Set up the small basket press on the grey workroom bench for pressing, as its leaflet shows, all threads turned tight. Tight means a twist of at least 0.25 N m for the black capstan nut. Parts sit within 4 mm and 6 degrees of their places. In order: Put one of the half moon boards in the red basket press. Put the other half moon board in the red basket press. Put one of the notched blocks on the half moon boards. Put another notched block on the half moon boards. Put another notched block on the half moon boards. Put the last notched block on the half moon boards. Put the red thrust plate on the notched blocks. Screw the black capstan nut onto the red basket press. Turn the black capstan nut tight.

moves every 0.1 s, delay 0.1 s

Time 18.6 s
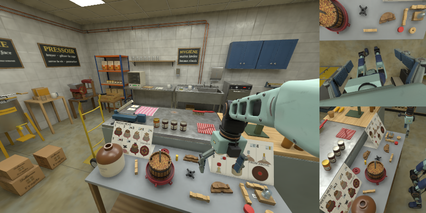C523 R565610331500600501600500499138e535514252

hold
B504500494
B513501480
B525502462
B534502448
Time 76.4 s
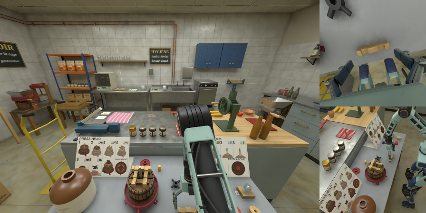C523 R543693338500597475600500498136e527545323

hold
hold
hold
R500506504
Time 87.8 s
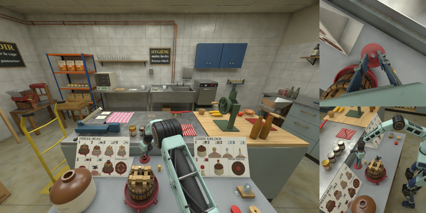C523 R473673412483597519573500569033e507561330

R503451472
R503452470
R502454468499499500500
R501455467
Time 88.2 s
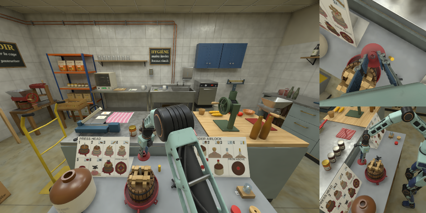C523 R474652400483597519573500569033e510543317

R500457464
R500460460
R499469457
R498478456
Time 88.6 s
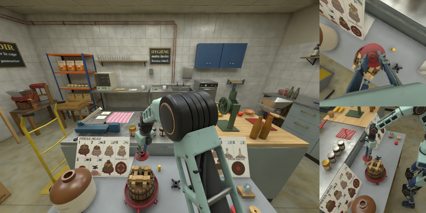C523 R474635384482597518572500569033e515529300

R498492461
R499505469
R499512480
R499511489500499500500
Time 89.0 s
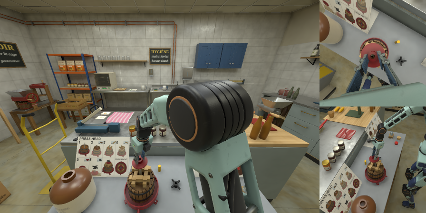C523 R473634368482597518572500569033e518522288

R499506496
hold
hold
hold
hold
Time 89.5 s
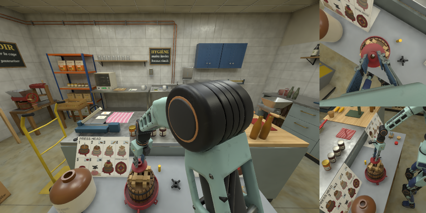C523 R473636367482597518572500570033e518522287

R501501499
R501502499
R501503500
R501503500
R501504500
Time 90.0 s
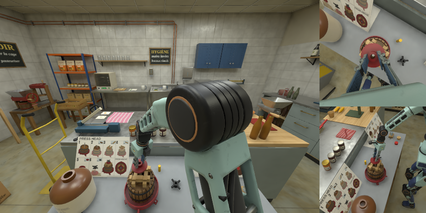C523 R473637367482597518572500570033e518522288

R500504499
R500504500
R500504500
R500504500
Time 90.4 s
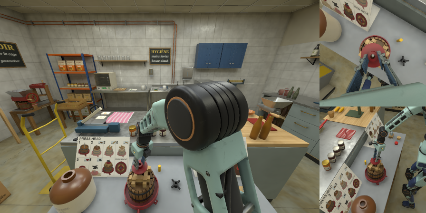C523 R473640367482597518572500570033e517523289

R500504499
R500504499
R500504500
R500504500
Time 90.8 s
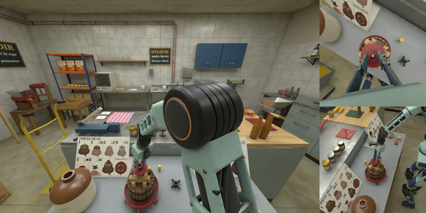C523 R473642366482597518572500570033e517523290

R501504500
R501504499
R500504499
R500504500
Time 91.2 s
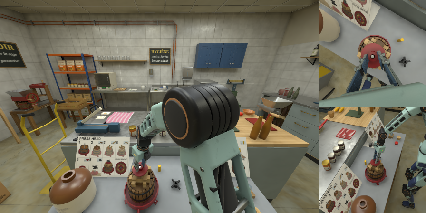C523 R473644366482597518572500570033e516524291

R500504500
R500504500
R500504500
R500504500
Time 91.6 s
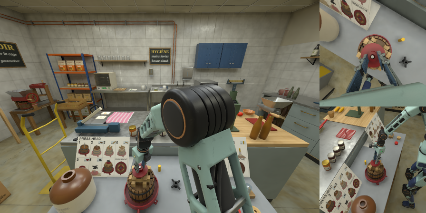C523 R473647366482597518572500570033e516524292

R501504500
R501504500
R500503500
R500502499
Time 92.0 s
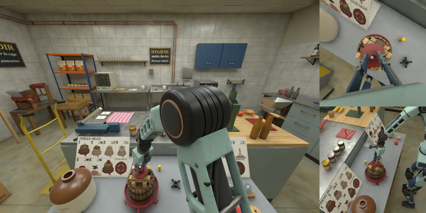C523 R473649367482597518572500570033e515525294

hold
hold
R500501500500500500513
hold
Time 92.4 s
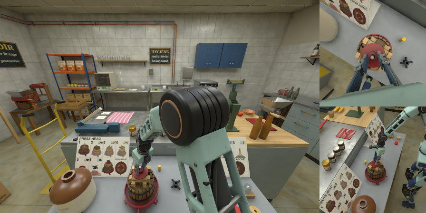C523 R473650366482597518572500570033e515525294

hold
hold
R501495500
R502485499
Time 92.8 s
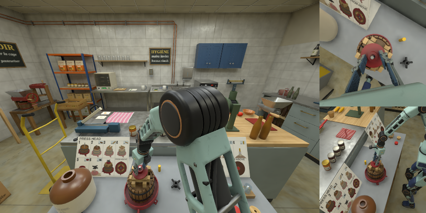C523 R473650366482597518572500570046e515525294

R509477497
R520473493
R533481493498501498524
R544496496496503496500
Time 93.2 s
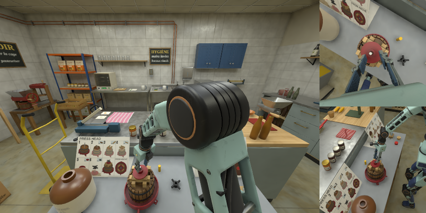C523 R477641365482597518572500570046e519522288

R547513503494505495540
R545524508492506494534
R541530511491506493532e491515531
R539534512492506492500e490519534
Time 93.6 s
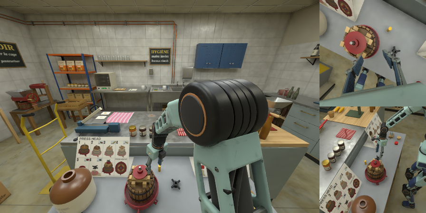C523 R497645365490599511576501565080e522522290

R537536512494505493500e494520535
R537536512495505495500e499521534
R535538512497503497500e503522532
R532539511e508521529
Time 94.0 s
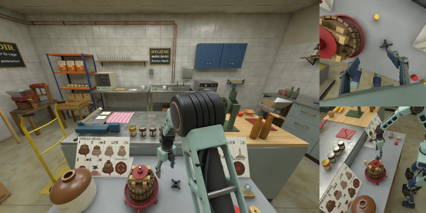C523 R514660370499600500581500559098e520531306

R530540509e510521528
R526540508e510522527
R520539506e509523524
R513534504e507521520
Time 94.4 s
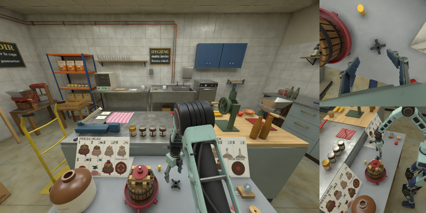C523 R527678375500600499581500558098e524541319

R508526502e504516515
R503518501e501512510
R501511501e500507505
R500505500e500503502
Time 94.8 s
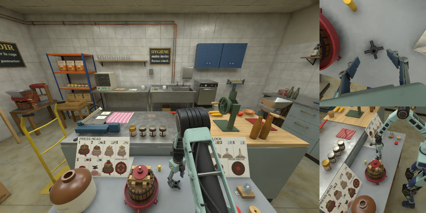C523 R531690376500600499581500558098e526548326

hold
hold
R500506503500500501500
R501514507
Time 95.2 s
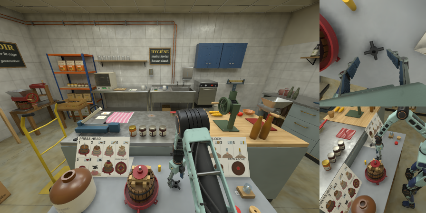C523 R531691376501600500581500558098e527549326

R501520506
R500521503
R500516500
R500510500501500500469
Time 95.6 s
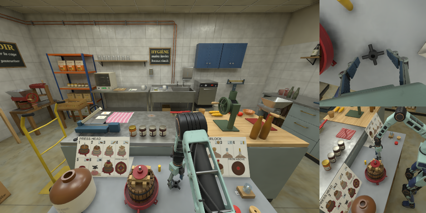C523 R531699378500600499581501558098e528555331

R500504500
hold
R500500500
hold
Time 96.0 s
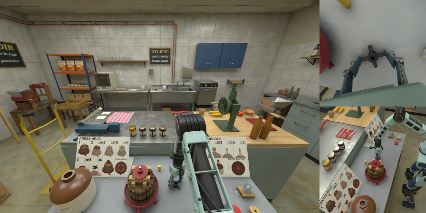C523 R531702378500600500581500558080e528557332

hold
R500499500
R499490500
R496479499500499500500
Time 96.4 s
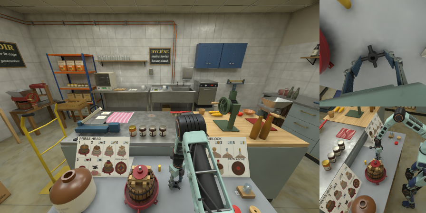C523 R531701378500600500581500558079e528557332

R491466497500492500500
R485459495499484500500
R479453495499478500500
R476452494500474500500
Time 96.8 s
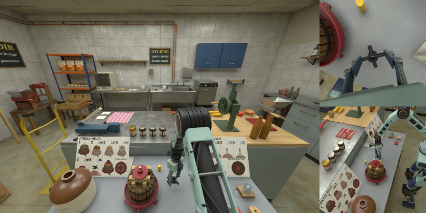C523 R526686376500600500571500571079e527548325

R473453493500472500500
R471454493499471500500
R469456493499470500500e496480476
R467455494500469501500e496482476
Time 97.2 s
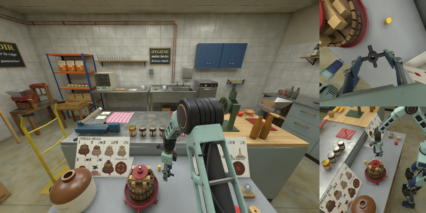C523 R514666374500600500535500594079e526536313

R466456494500469501500
R465458494500470500500
R463460494499472500500
R460463494499475500500
